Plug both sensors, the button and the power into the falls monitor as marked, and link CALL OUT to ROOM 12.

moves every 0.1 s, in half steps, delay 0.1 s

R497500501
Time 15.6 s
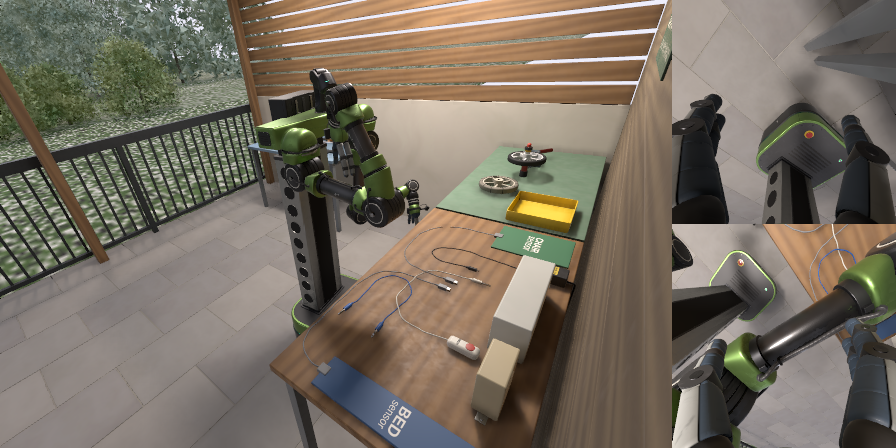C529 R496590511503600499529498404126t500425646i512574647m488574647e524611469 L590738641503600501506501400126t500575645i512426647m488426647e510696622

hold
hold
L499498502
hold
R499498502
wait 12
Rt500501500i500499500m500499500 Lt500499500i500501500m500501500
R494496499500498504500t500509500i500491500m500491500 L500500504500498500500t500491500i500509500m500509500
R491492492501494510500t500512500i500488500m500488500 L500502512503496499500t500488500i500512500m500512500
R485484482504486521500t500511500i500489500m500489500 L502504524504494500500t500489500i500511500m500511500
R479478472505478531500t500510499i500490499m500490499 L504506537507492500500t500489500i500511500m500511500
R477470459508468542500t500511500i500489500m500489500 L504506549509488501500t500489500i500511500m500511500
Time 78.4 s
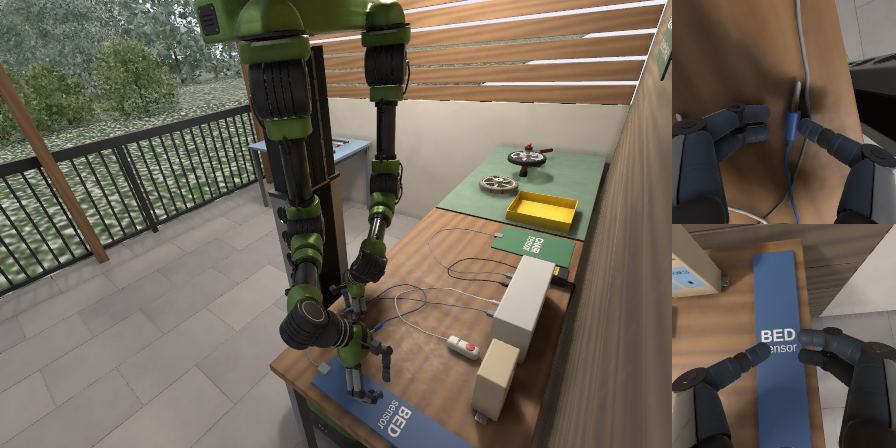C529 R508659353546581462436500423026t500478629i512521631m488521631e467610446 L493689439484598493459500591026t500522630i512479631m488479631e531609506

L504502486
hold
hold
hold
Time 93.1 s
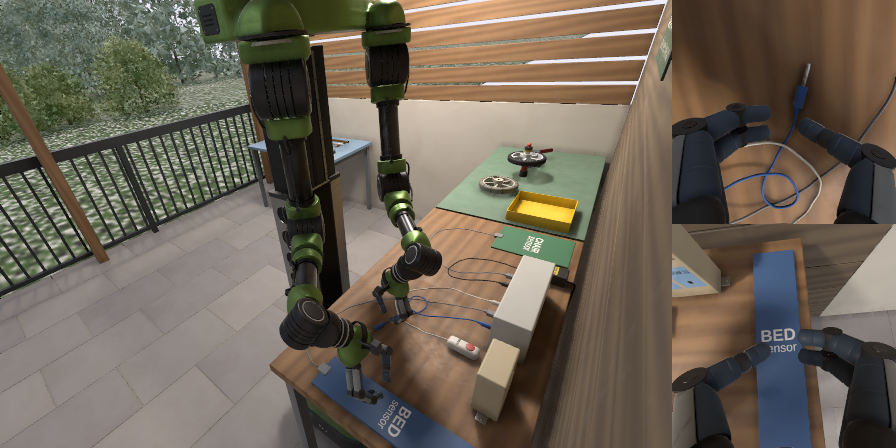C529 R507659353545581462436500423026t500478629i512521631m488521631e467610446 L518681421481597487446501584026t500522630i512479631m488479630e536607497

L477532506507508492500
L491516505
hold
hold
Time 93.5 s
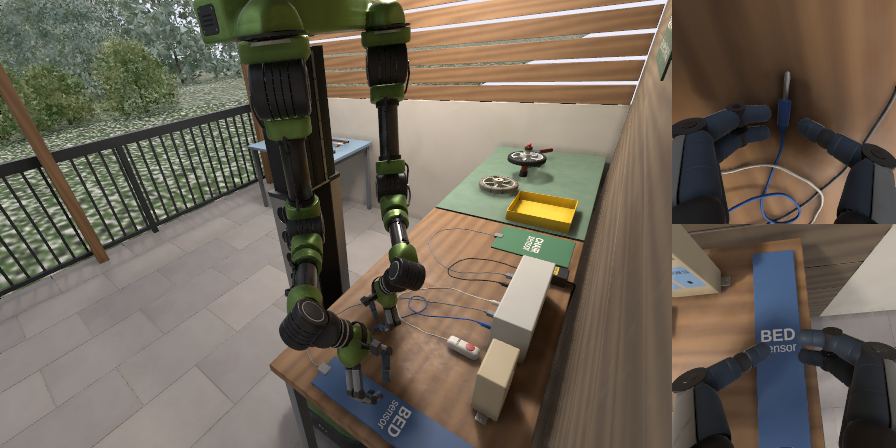C529 R507660353545581462436500423026t500478629i512521631m488521631e467610446 L514686422485599492452500588026t500522630i512479631m488479630e535607494

hold
hold
L500508500
L503518500
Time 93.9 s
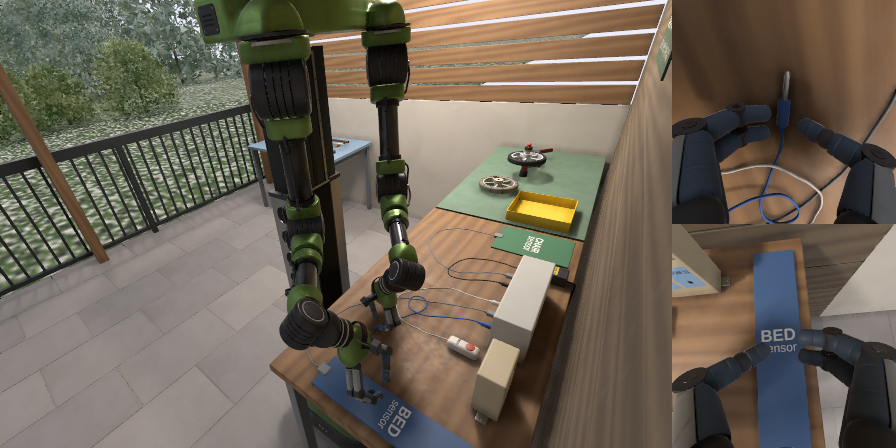C529 R507660353545581462436500423026t500478629i512521631m488521631e467610446 L514686422485598492452500587026t500522630i512479631m488479630e535606494

L503524500
L503524500
L501516502497500500500
L500508503
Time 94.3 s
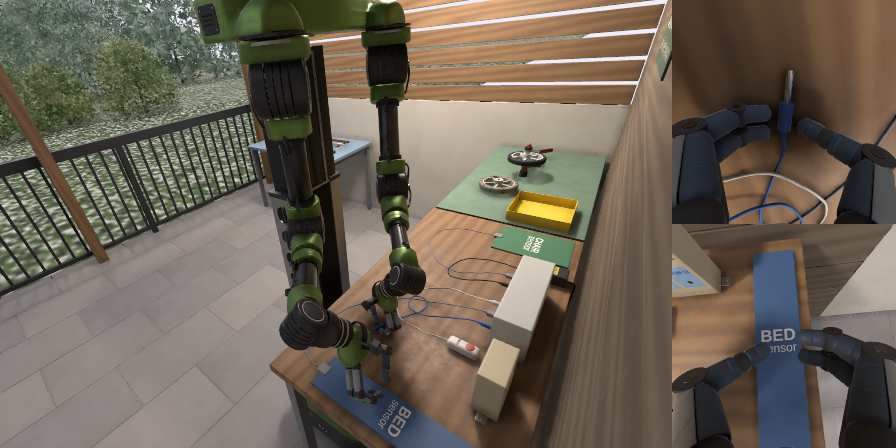C529 R507660353545581462436500423026t500478629i512521631m488521631e467610446 L514690422485598492452500587026t500522630i512479631m488479630e535606492

hold
hold
Lt500496500i500504500m500504500
Lt500495500i500505500m500505500
Li500505500
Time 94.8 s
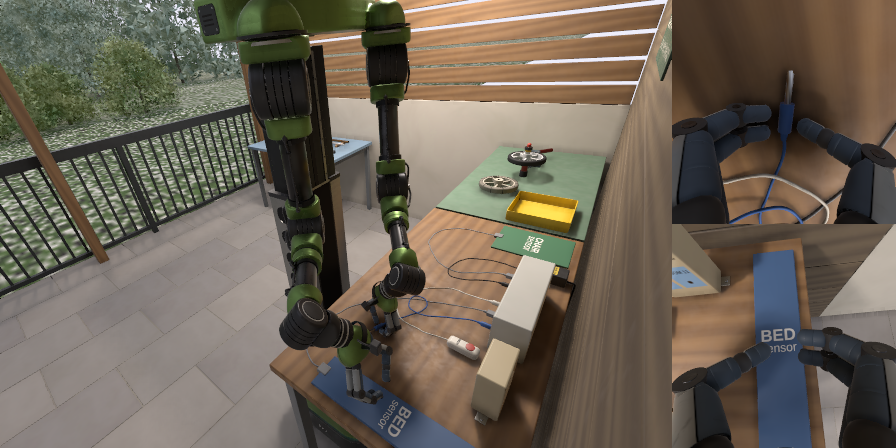C529 R507660353545581462436500423026t500478629i512521631m488521631e467610446 L514690422485598491452500587023t500520629i512481631m488481630e535606493

Lt500495500i500505500m500505500
Lt500495500i500505500m500504500
Li500505500m500504500
Lt500496500i500505500m500504500
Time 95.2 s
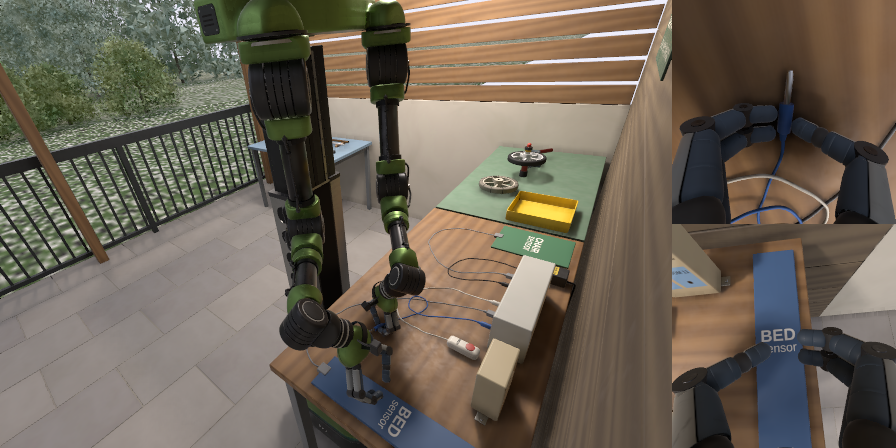C529 R507660353545581462436500423026t500478629i512521631m488521631e467610446 L514690422485598491452500587011t500514629i512486631m488486630e535606493

Lt500500501i500501500m500500501
Lt500492495i500505496m500505497
Lt500485489i500511493m500511494
Lt500480483i500516490m500516490
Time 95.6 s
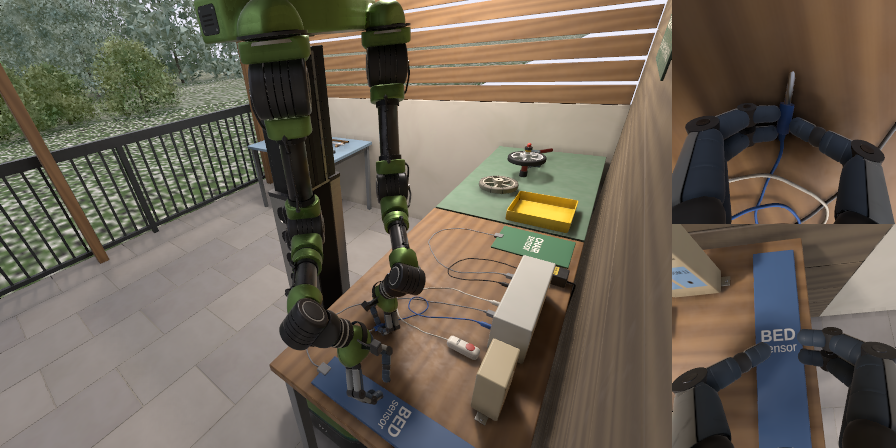C529 R507660353545581462436500423026t500478629i512521631m488521631e467610446 L514691422485598491451500587008t500513629i512488630m488487630e535606493

Lt500482486
Lt500487492i500514492m500514493
Lt500491496i500512493m500512494
hold
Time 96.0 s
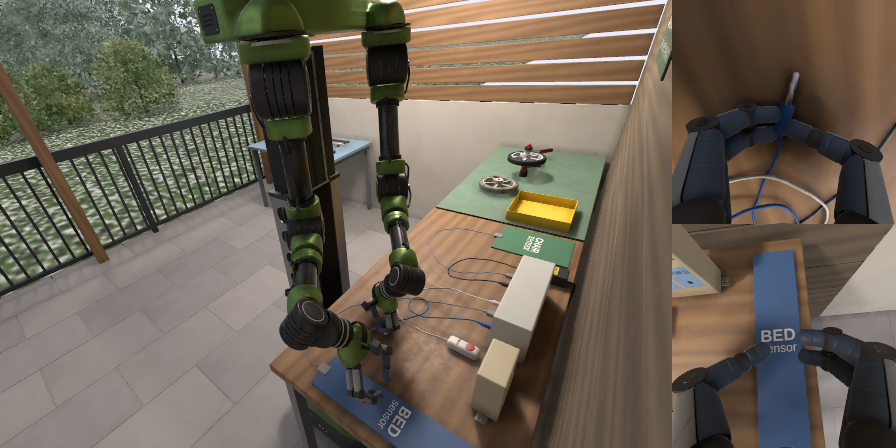C529 R507659353545581462436500423026t500478629i512521631m488521631e467610446 L514691422485598491452500587004t500510625i512489630m488487630e535606493

Lt500490495
L500496500500498500500
L505478496500496500500
L511460491498490501500
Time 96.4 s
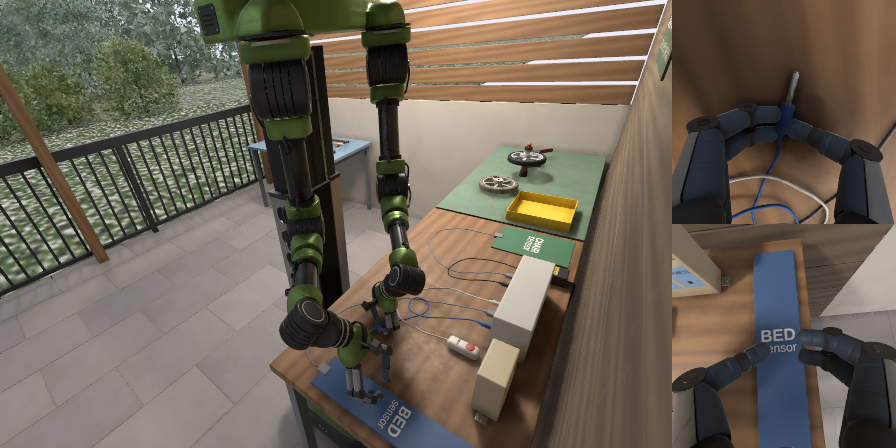C529 R507660353545581462436500423026t500478629i512521631m488521631e467610446 L514690422485598491451500587005t500510626i512489630m488488630e535606493

L519450482494472505500
L528452475488450507500
L535458467485434510500
L537462463483426511500
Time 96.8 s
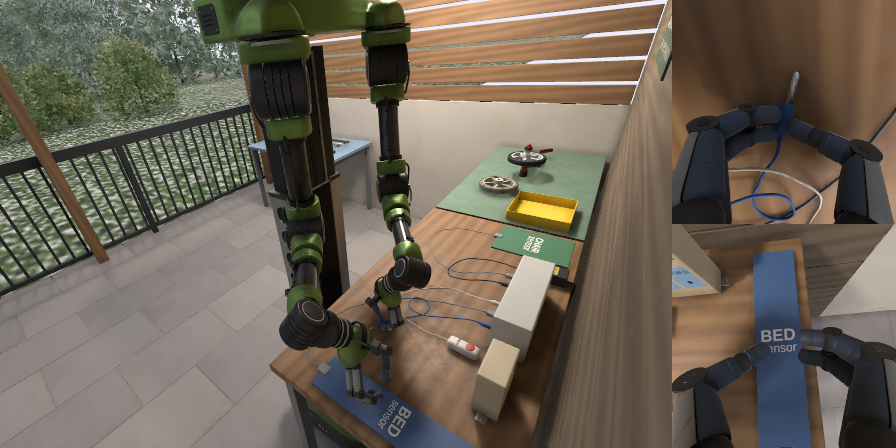C529 R507660353545581462436500423026t500478629i512521631m488521631e467610446 L517683418485598485437502577005t500510626i512489630m488488630e536608498

L538464461483422511500
L537466460482420512500
L539468459483420511500i500513492m500513492
L540470460486420511500t500490495i500512492
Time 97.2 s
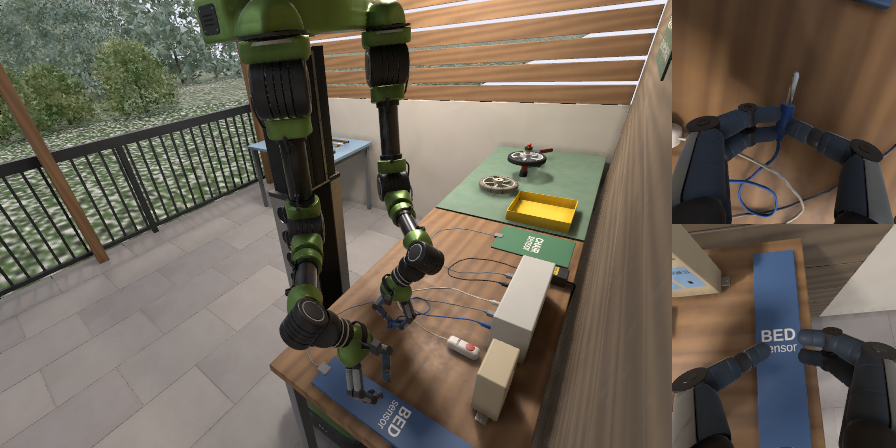C529 R507659353545581462436500423026t500478629i512521631m488521631e467610446 L524677411489595470410503543005t500510626i512489630m488488630e537609506

L546478458492420509500t500490496
L551488459499420508500t500489495i500513492
L557498456508420507500
L562506455513422507500
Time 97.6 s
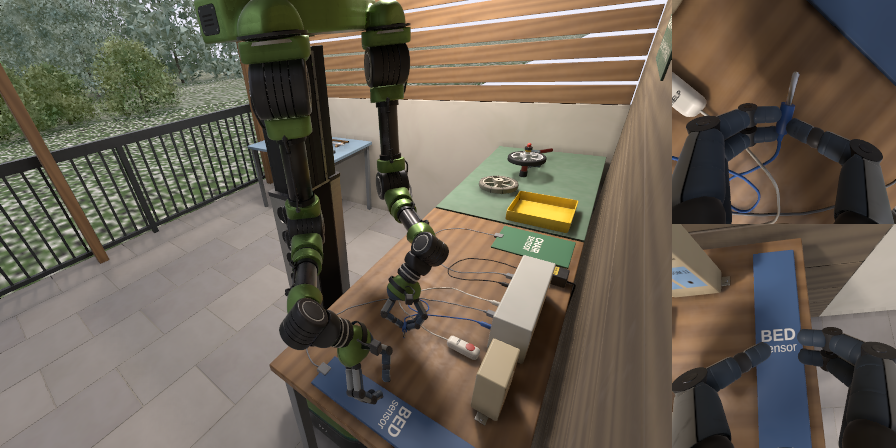C529 R507659353545581462436500423026t500478629i512521631m488521631e467610446 L532674404499593464400499498005t500511627i512489630m488488630e538610509

L565510456516422507500t500490495i500512492m500512492
L566512455516422507500t500488493i500514491m500514491
L567514456518422506500t500486491i500515489m500515489
L567514456518422506500t500484489i500517488m500517488
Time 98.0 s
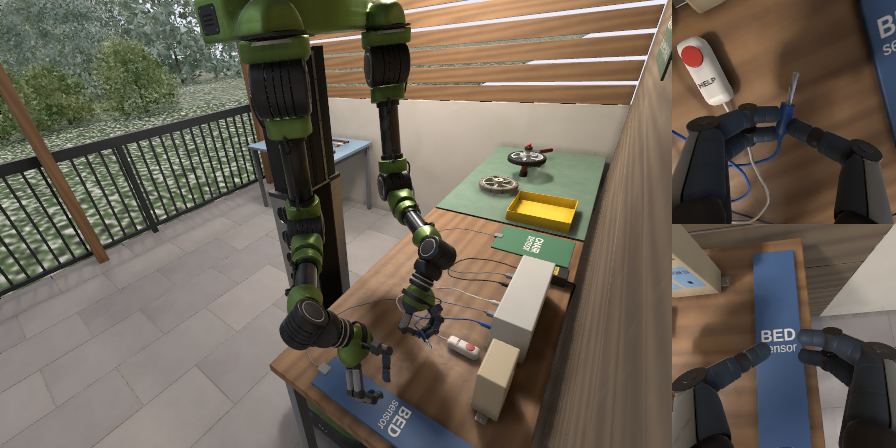C529 R508660353545581462436500423026t500478629i512521631m488521631e467610446 L543676396509596475411497455005t500511627i512489630m488488630e539608501

L570514454515426506500t500484490
L571512451512434506500i500518488
L563510454508452504500
L551506461504472502500
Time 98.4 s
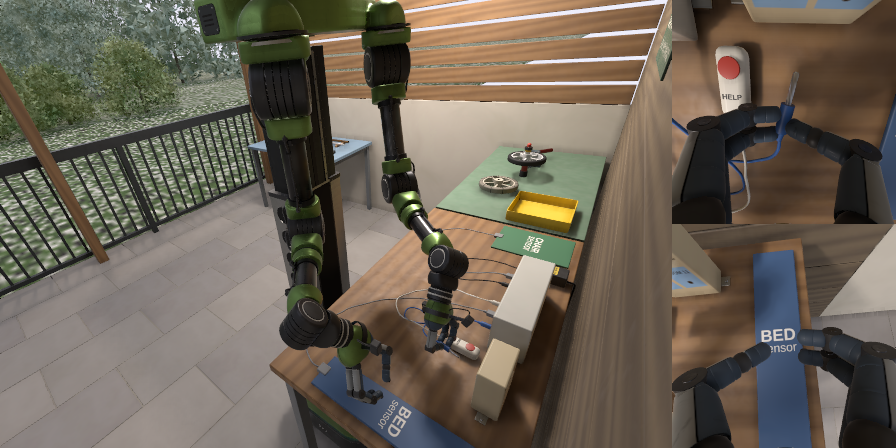C529 R507659353545581462436500423026t500478629i512521631m488521631e467610446 L555679389513599489436499423005t500510627i512489630m488488630e542605490

L532504476
L517500489
hold
hold
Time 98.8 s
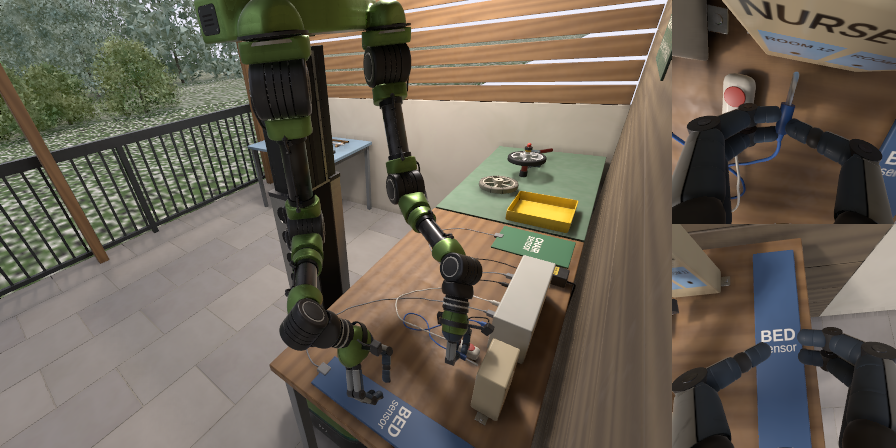C529 R507660353545581462436500423026t500478629i512521631m488521631e467610446 L560680384513599491443500418004t500510627i512489630m488488630e544603486

hold
Lt500485492i500518487m500518488
L501498502500496500500
L504498499500492500500
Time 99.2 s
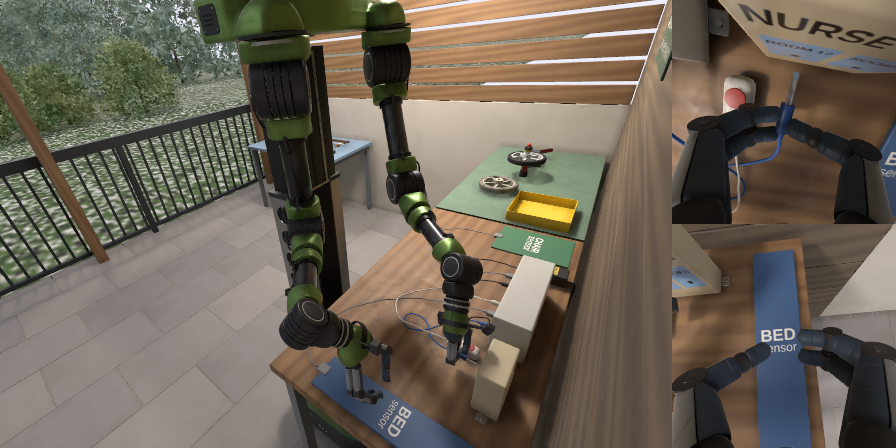C529 R507659353545581462436500423026t500478629i512521631m488521631e467610446 L560680384513599491443500418005t500510627i512489630m488488630e544603486

L509498495500488500500
L515498490500490500500
L520498487500492500500
L523498484
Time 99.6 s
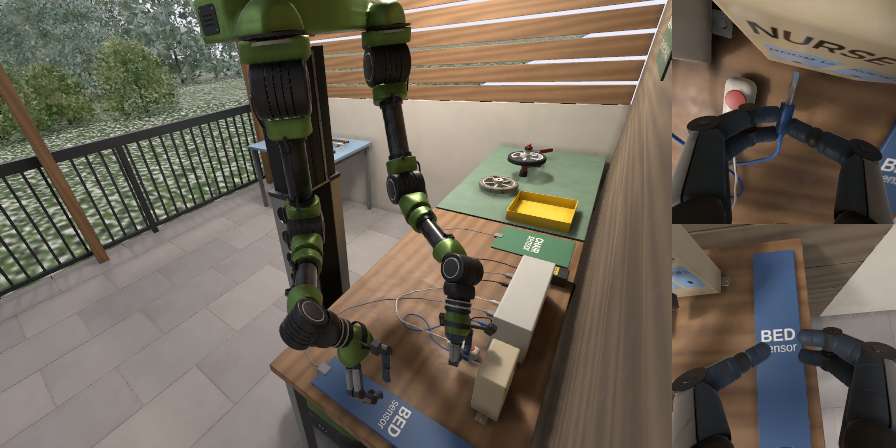C529 R507659353545581462436500423026t500478629i512521631m488521631e467610446 L562680383514599492447500415005t500510627i512489631m488488630e545602484

L523500484
L522498482
L522498485
L523496481500500500500
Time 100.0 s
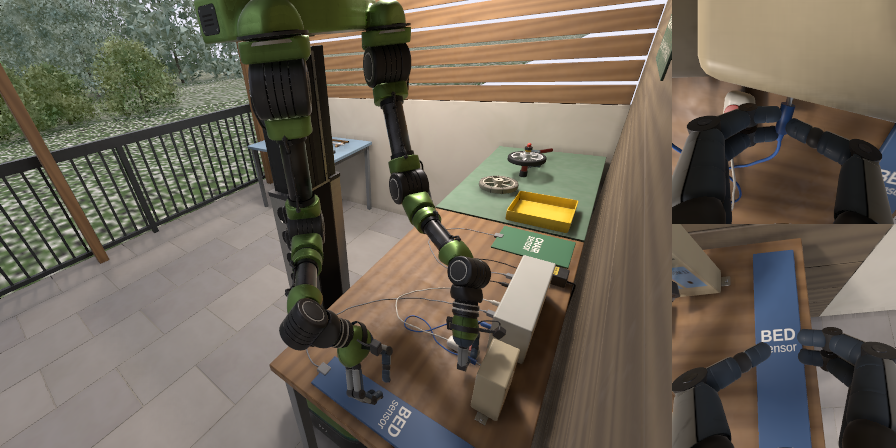C529 R507659353545581462436500423026t500478629i512521631m488521631e467610446 L565680380514599492448501414005t500510627i512489630m488488630e547600480

L525498483
L525496480
L526494479t500482486i500517489m500516490
hold
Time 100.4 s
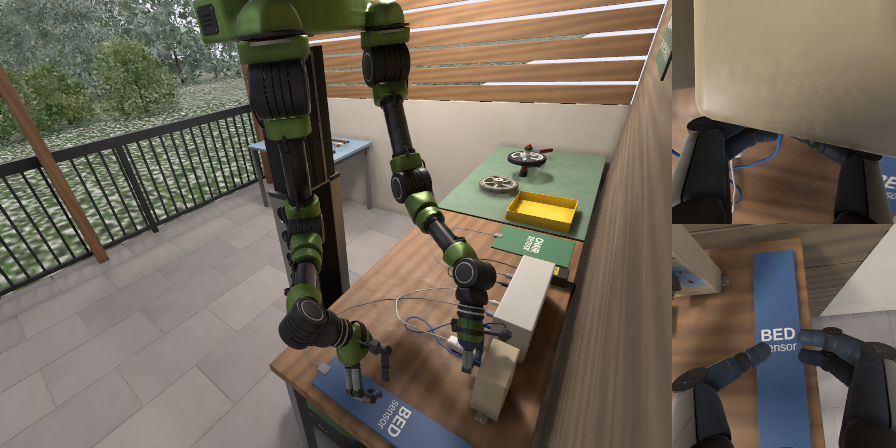C529 R507659353546581462436500423026t500478629i512521631m488521631e466610446 L568680378514599493448501414005t500510627i512489631m488488630e548598476

hold
hold
hold
L504496499
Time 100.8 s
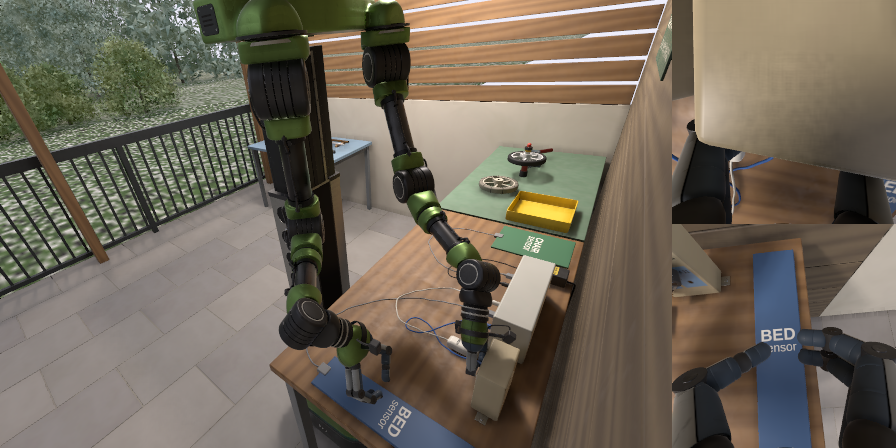C529 R507659353546581462436500423026t500478629i512521631m488521631e466610446 L568680378514599493448501414004t500509626i512489631m488488630e549598476

L498498504
L497498505
hold
hold
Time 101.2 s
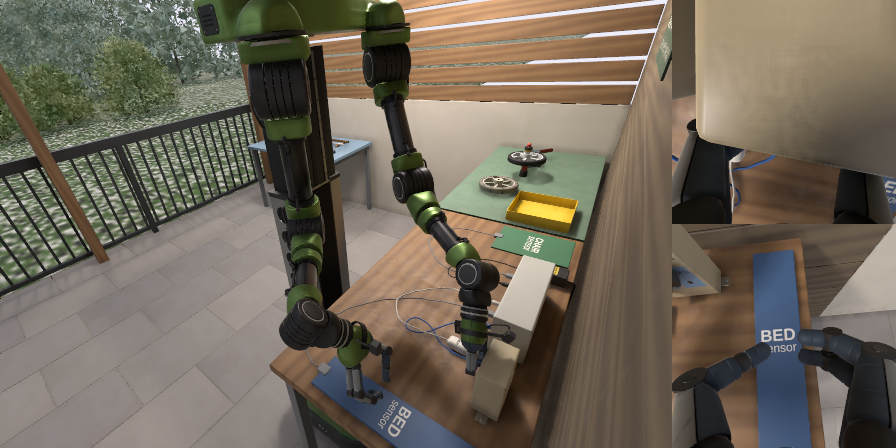C529 R508660353545581462436500423026t500478629i512521631m488521631e467610446 L568680378514599493448501414004t500509626i512489631m488488630e548598477

hold
Lt500486491i500514491m500514492
Lt500488492i500513492m500512493
Lt500486491i500514491m500514492
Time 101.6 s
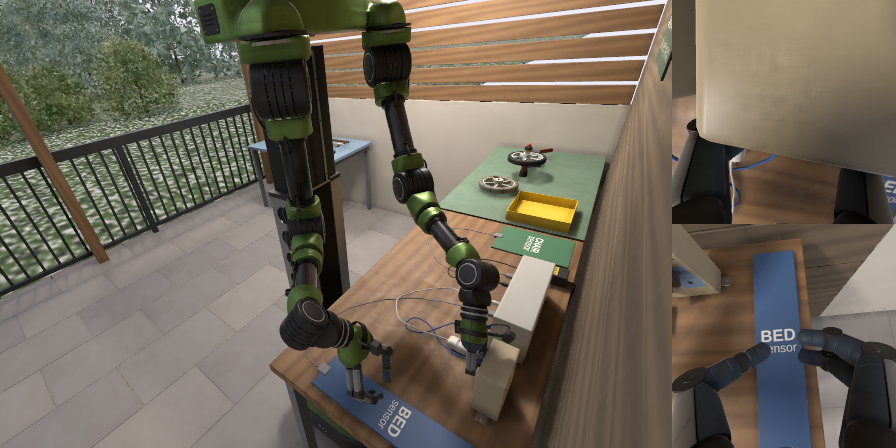C529 R508660353545581462436500423026t500478629i512521631m488521631e467610446 L568680378514599493448501414004t500509626i512489631m488488630e548598477

Lt500484489i500516490m500515491
Lt500483487i500517489m500516490
hold
Lt500491494i500509495m500509495
L498498504t500500501i500501500m500501500
L500498503t500502500i500499500m500499500
L500498503t500503500i500497500m500498500
Lt500503499i500496499m500497499
Lt500508500i500491499m500492499
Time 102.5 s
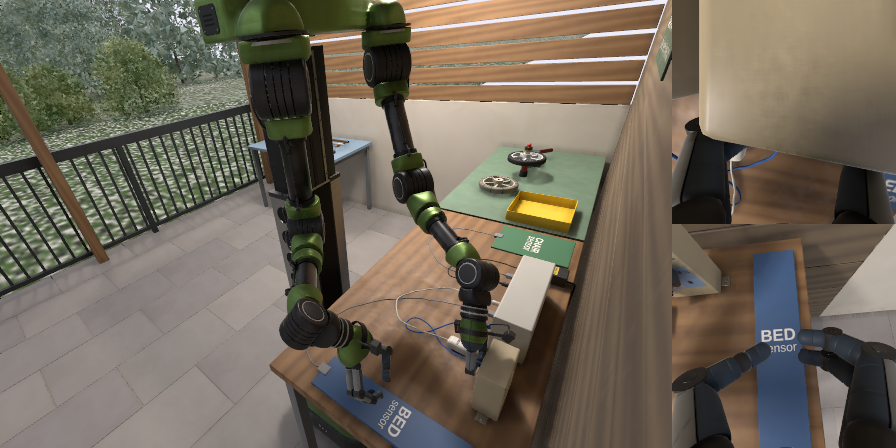C529 R507659353545581462436500423026t500478629i512521631m488521631e467610447 L568680378514599493448501414009t500512627i512487631m488486631e548598477

L498490504t500511502i500492500
L492474509t500508502m500495500
L479456522497502497500t500504502
L464440539492504491500
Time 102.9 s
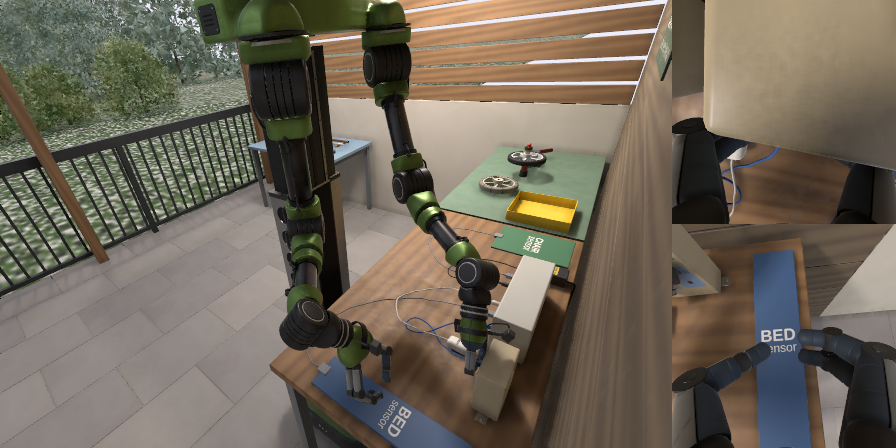C529 R507660353545581462436500423026t500478629i512521631m488521631e467610447 L568678378514599492448501414026t500522628i512479631m488479630e547600479

L448432557487506484500
L434430574484510477500t500500501
L424432584480512472500
L421434590479514471500
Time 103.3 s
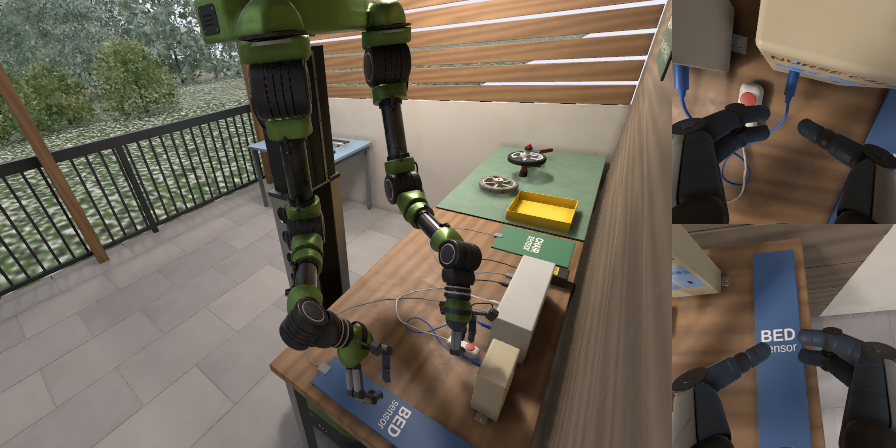C529 R507659353545581462436500423026t500478629i512521631m488521631e467610446 L560667387522596485445500417027t500522629i512478631m488479630e540608498

L422438588479514471500
L427442585480512472500
L437450571483510475500
L451462554485508481500
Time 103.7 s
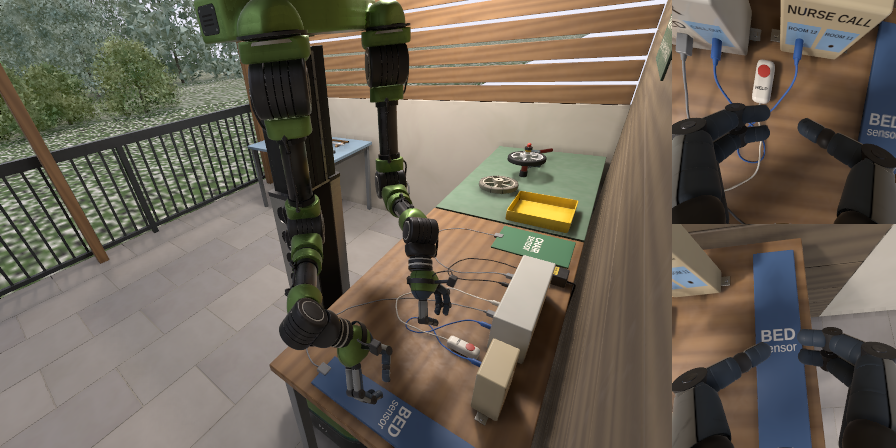C529 R507659353545581462436500423026t500478629i512521631m488521631e467610446 L547657400536589472439500421027t500522630i512478631m488479630e536611518

L469474535490506488500
L485486520
hold
L498498504
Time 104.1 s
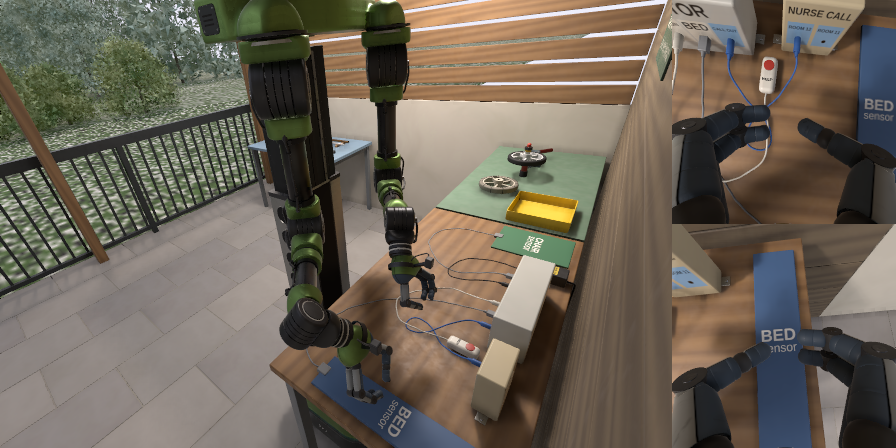C529 R507659353545581462436500423026t500478629i512521631m488521631e467610446 L542653406541585466436500423027t500522630i512478631m488479630e536611524

hold
hold
R500498503
hold
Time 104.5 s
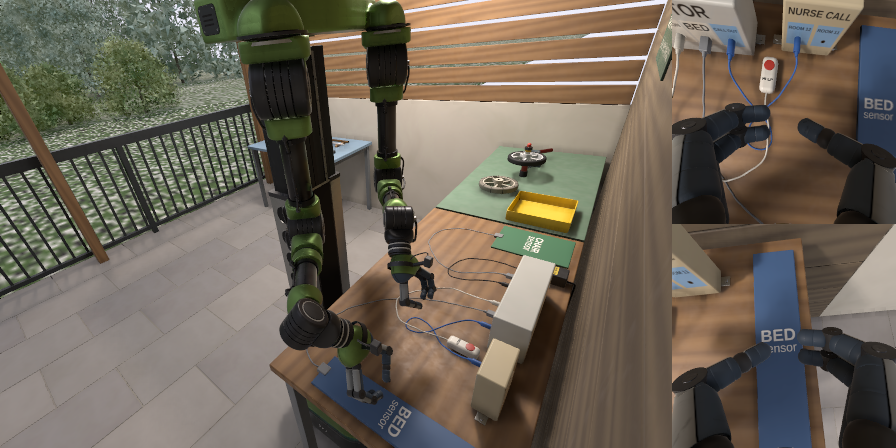C529 R508659353545581462436500423026t500478629i512521631m488521631e467610446 L542653406541585466436500423027t500522630i512478631m488479630e536611525

hold
hold
hold
hold
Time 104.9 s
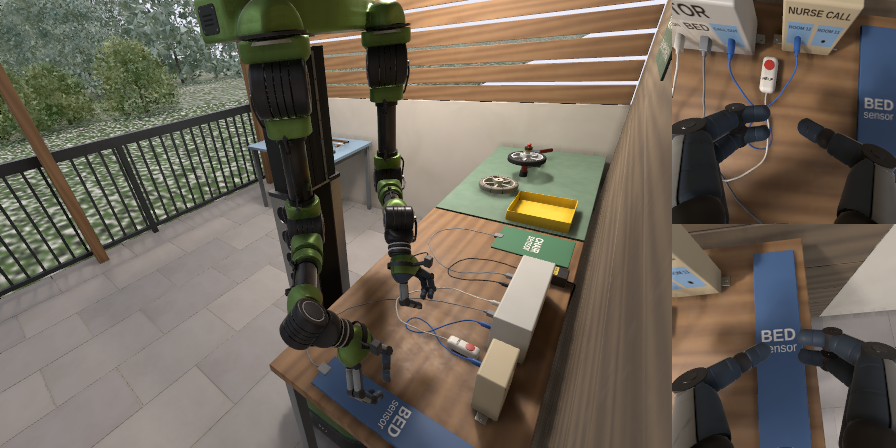C529 R508659353545581462436500423026t500478629i512521631m488521631e467610446 L542653406541585466436500423027t500522630i512478631m488479630e536611525

done
